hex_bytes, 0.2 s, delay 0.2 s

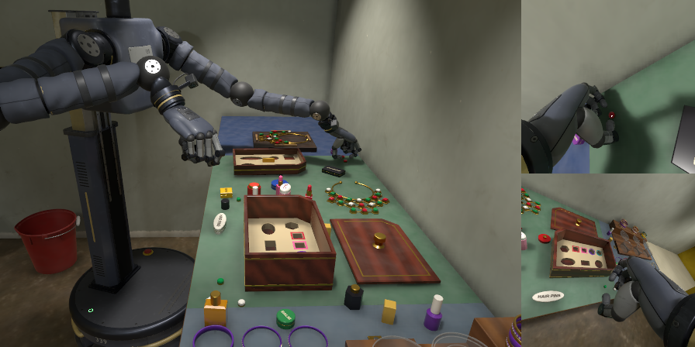R -121 307 755, 4 100 -3, 85 -5 -52, 16, tips 17 25 106, 17 68 108, 6 44 74, -10 40 66, -21 39 60. L 335 499 1328, 5 100 1, -98 5 -20, 16, tips 17 -25 106, 17 -69 108, 6 -43 74, -10 -41 66, -21 -39 59. Base. Camera 1290, 1 39 92, 100 -2 0

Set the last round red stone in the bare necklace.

800800800800800800D61800800800800800800800800800800800800800800800800800800800800800D50800800800800800800800800800800800800800800800800800800
